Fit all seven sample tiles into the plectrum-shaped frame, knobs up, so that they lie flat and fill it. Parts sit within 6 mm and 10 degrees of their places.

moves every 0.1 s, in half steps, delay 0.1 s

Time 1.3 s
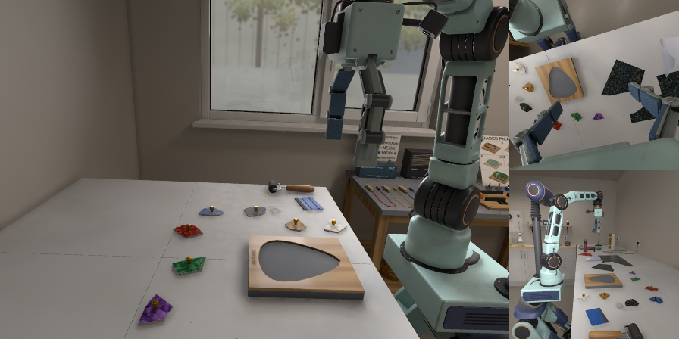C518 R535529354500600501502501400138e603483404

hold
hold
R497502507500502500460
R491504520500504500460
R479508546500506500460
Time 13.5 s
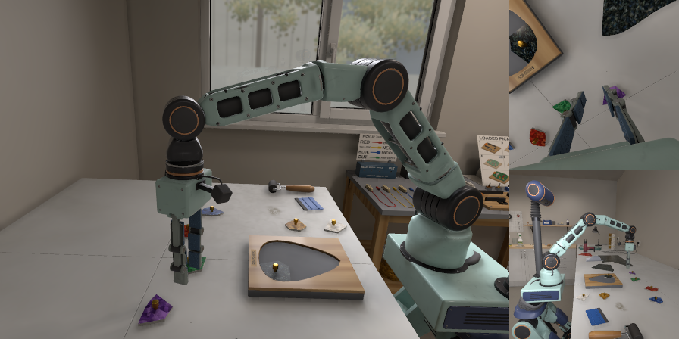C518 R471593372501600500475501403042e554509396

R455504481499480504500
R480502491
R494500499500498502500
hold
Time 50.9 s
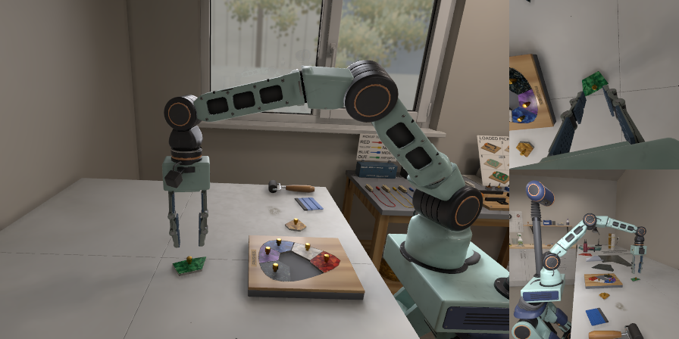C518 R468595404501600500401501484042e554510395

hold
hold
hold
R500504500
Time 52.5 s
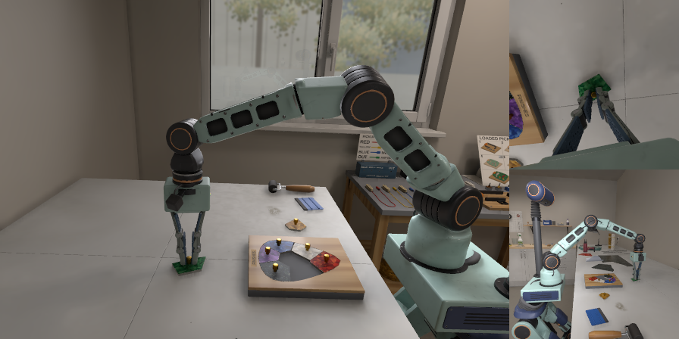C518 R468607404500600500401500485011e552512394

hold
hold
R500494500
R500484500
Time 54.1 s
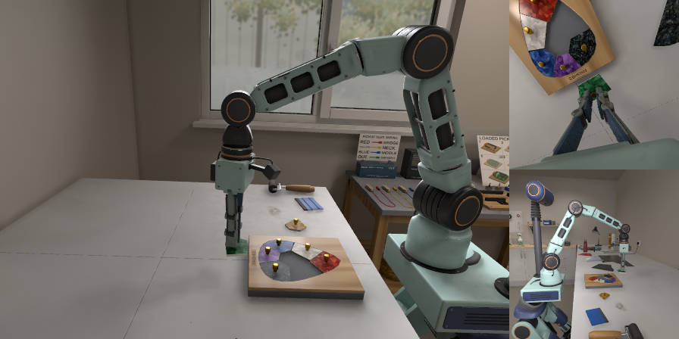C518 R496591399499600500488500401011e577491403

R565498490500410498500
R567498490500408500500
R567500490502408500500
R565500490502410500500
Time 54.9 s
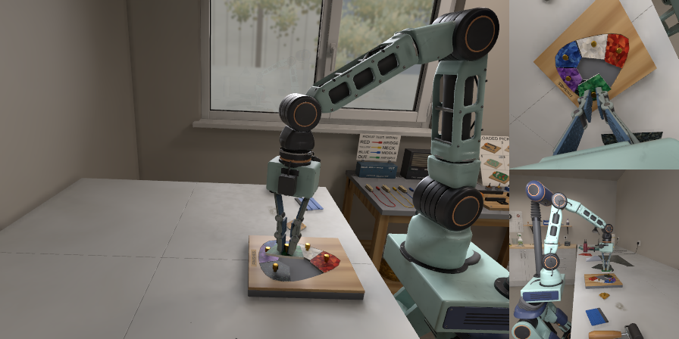C518 R525591395500600500595500470011e601482411

R549518492502432500500
R532528495500454498500
R518532497500474498500
R506530499
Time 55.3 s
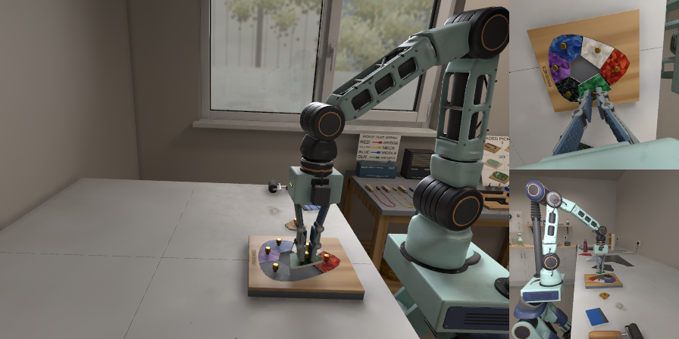C518 R535596393500600500599500515011e608481413

R500518498
R500506500
hold
R500500500
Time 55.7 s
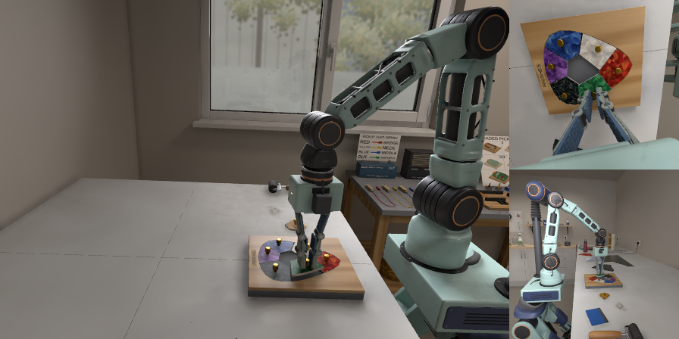C518 R535599393500600500599500517011e606482412

hold
hold
hold
R500502500
R500504500500502500500
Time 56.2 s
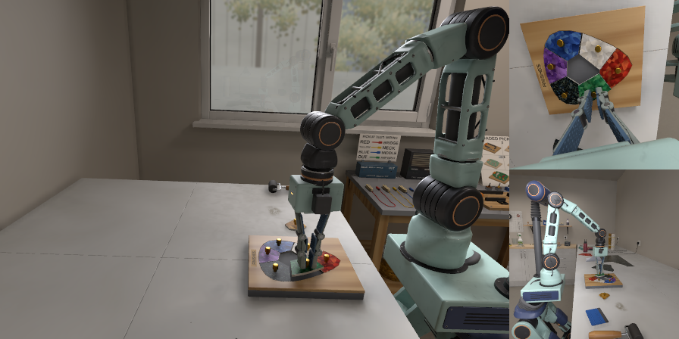C518 R535599393500600500599500517011e606482412

R500506498
R500508498500502500500
R500510498
R500510500
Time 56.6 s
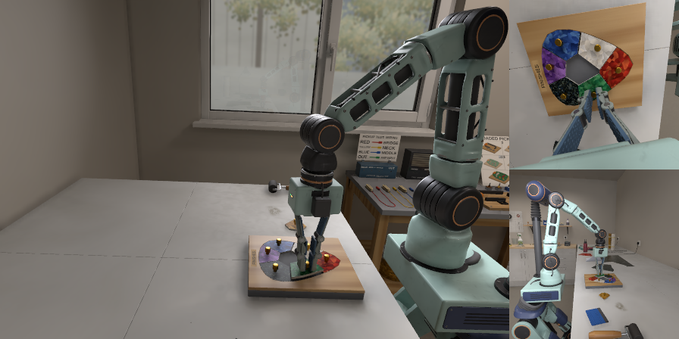C518 R535601393500600500599500515011e606482412

R500508498
R502506498500502500500
R502504498
R500504500
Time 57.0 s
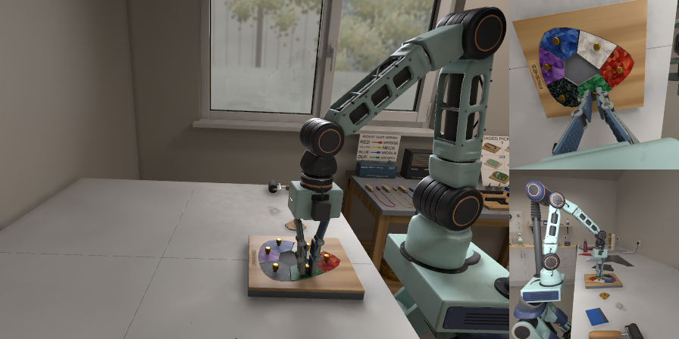C518 R535602392500600500599500514011e604482411

hold
hold
R500502500
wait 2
R500500500498500500519
R500498500
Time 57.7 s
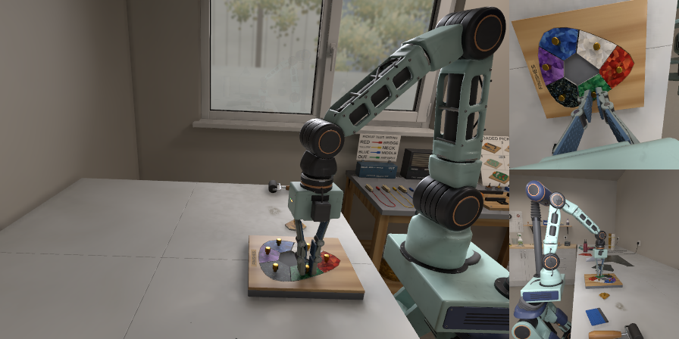C518 R535603392500600501599500514011e604482411

hold
R500498500
R500492500
R500480502
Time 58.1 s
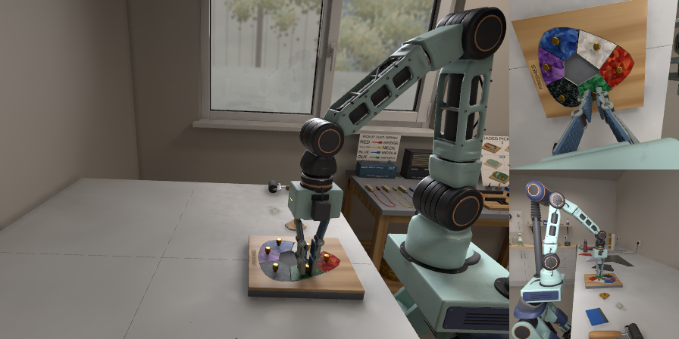C518 R535602392500600500599500514011e604482411

R501464508500502500500
R499452520500506500513
R502458550500518500500
R500474581500528500500
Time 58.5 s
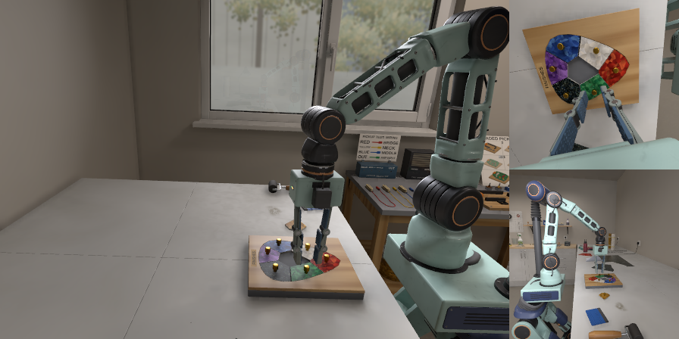C518 R535595395500600500599500512036e609481413

R500490607500536500500
R501498623502540500500
R503502627502542500500
R501504627502544500500
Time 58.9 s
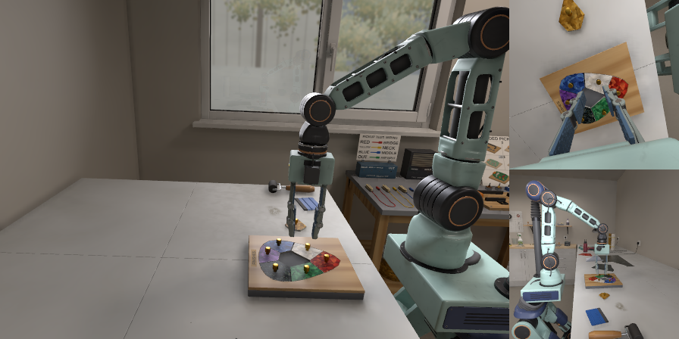C518 R535592416500600499599500486042e614481416

R502508629502544500500
R501512623502540500500
R501512611502536500500
R500512589502530500500
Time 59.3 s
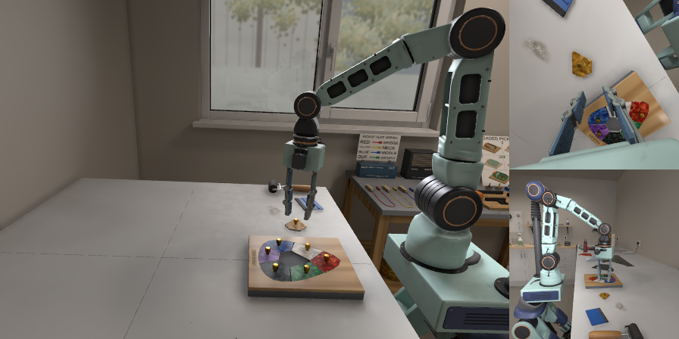C518 R536593444500600499589500455042e609481418

R500508555502520500500
R500504526
R500500510502502500500
hold
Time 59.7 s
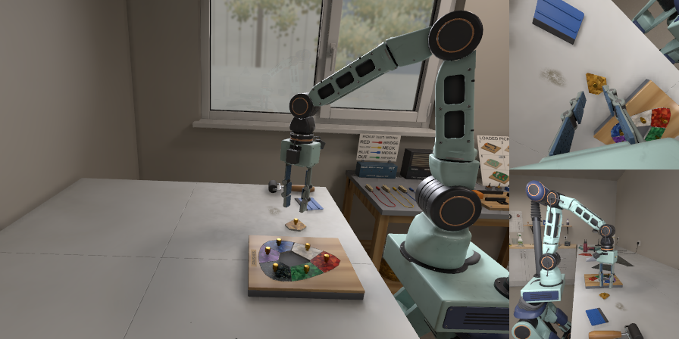C518 R536595458500600499581499442042e603482420

hold
hold
hold
R502506498
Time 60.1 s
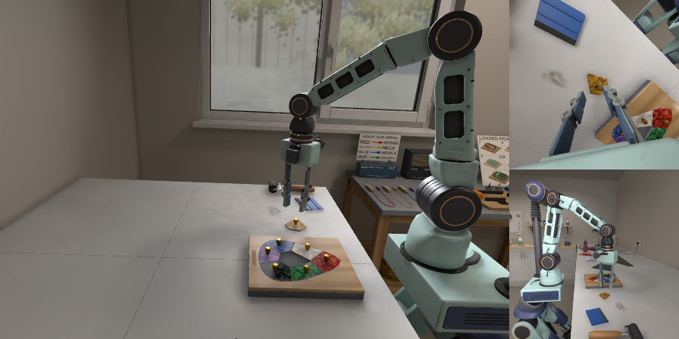C518 R536595458500600500581500442042e602482420

R506512497
R508526497
R510538498
R506544499
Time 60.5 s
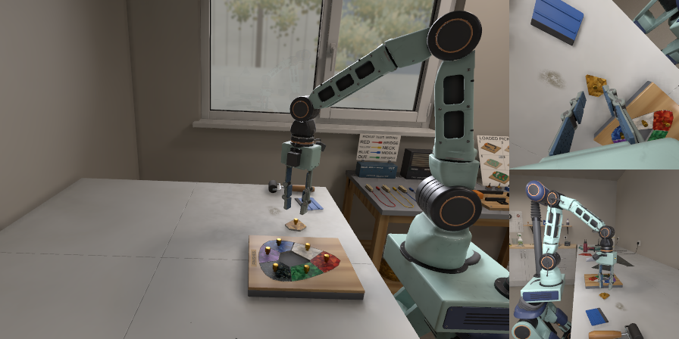C518 R537598457500600500581500442042e602482420

R502542500
R500528500
R500516500500500500460
R500508500500500500460
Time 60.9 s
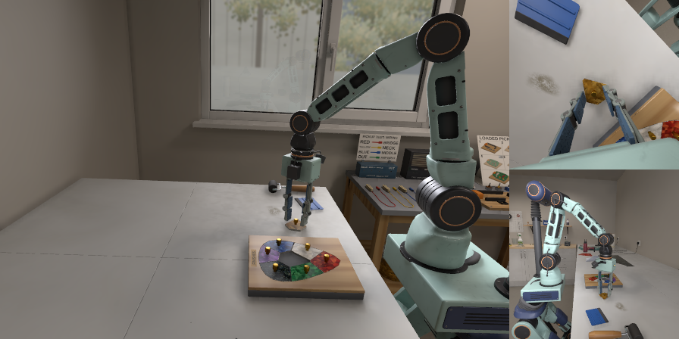C518 R538606457500600500581499442042e597483421

R500506500500500502461
hold
hold
hold
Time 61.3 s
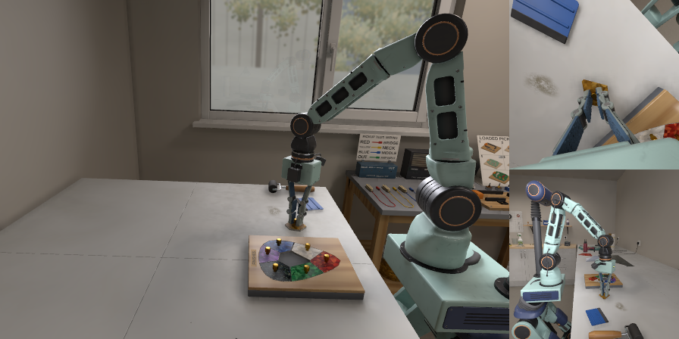C518 R538608457500600500581500442011e597483421

R500492500
R500482500
R500462498500504500500
R498444490500508498500
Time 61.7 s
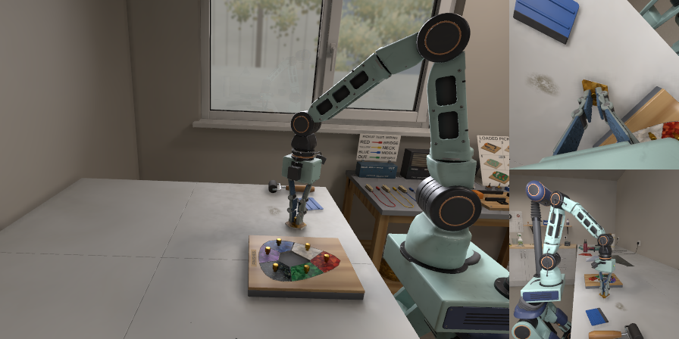C518 R538606457500600500581500442010e598483421

R497438470500526498500
R492446447500546500500
R488466423500566498500
R483486405498580498500
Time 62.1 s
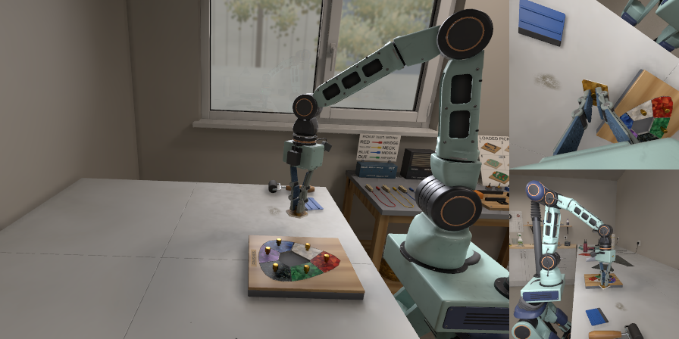C518 R537593451499600500568501426010e608482418

R482496398498590498500
R484498397498592500500
R484500395498592500500
R484502399496590501500
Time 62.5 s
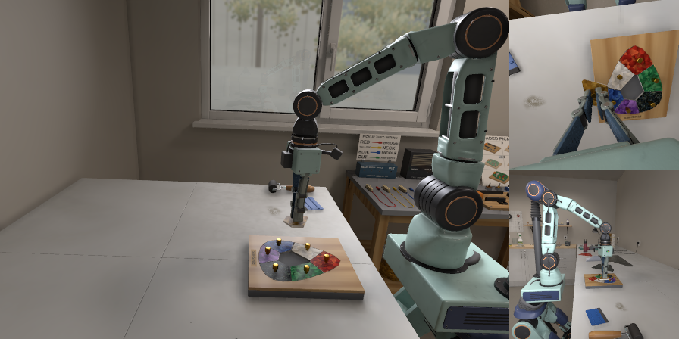C518 R533591429500600501509501400010e610481416

R484510407496582501500
R486518423498568500500
R490528451498546500500
R496532474498524500500
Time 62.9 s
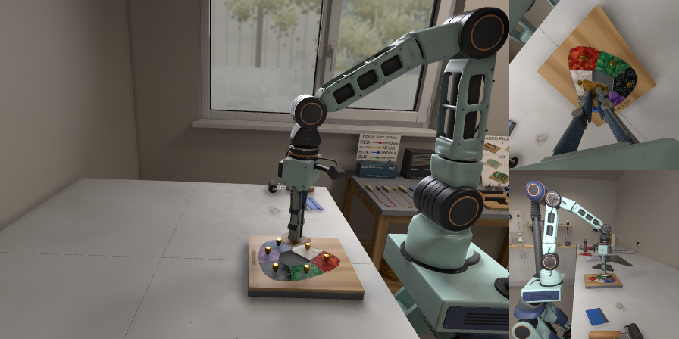C518 R530593409500600501451501413010e607482414

R499526492498510500500
R500514498
R500506500
hold
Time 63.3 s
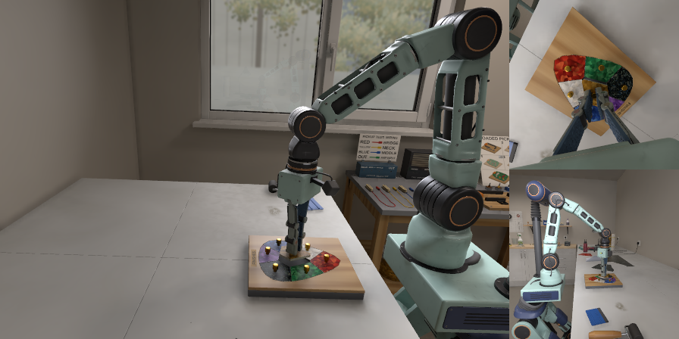C518 R529599406500600500441500419010e604482413

hold
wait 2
R500504500
R500506502
R502510502
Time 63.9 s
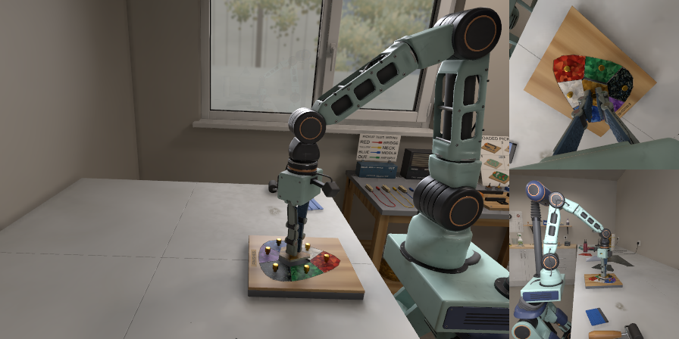C518 R529599406500600500442500419010e603482413

R502512500
R500510500
R498508500
R500506500
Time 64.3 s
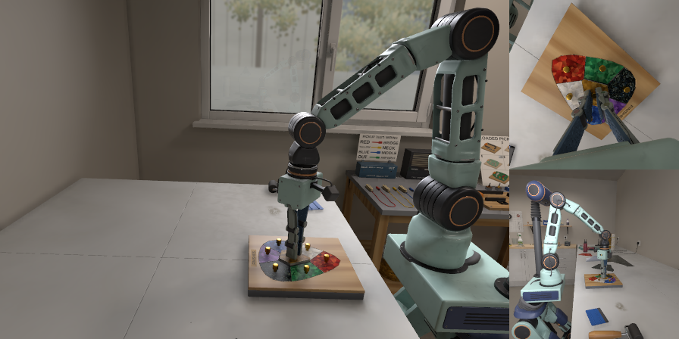C518 R530602406500600500442500419010e602482413

R500506500
R500506500
R500506500
hold
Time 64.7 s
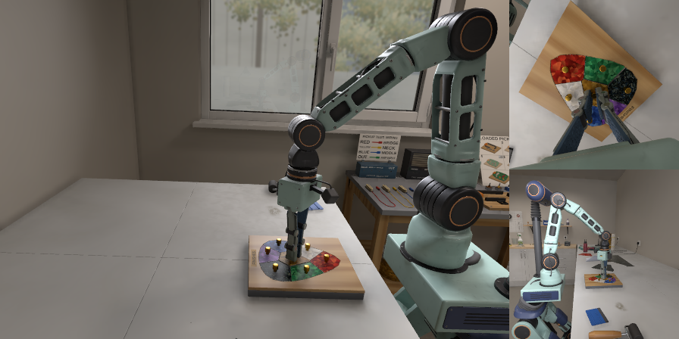C518 R530603406500600500442500419010e601482413

hold
hold
R500500500498500500519
R500498500
hold
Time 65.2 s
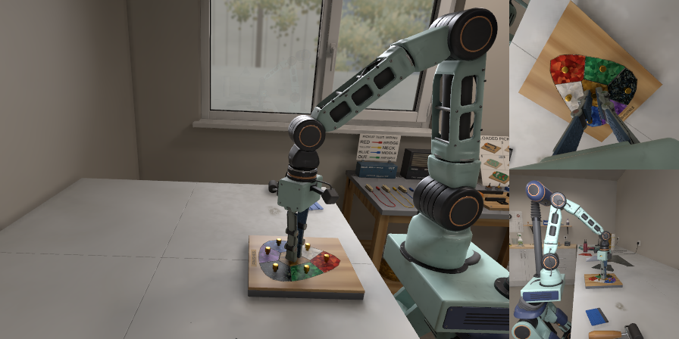C518 R530603406500600500442500419016e601482413

R500498500
R500494500
R500484500
R500462500
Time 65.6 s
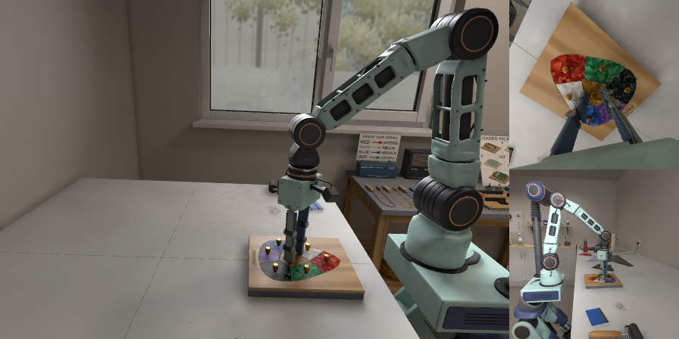C518 R530602406500600500442500419030e602482413

R496440499500496500540
R486422498500482500540
R471412496502464500540
R454414493502442500540
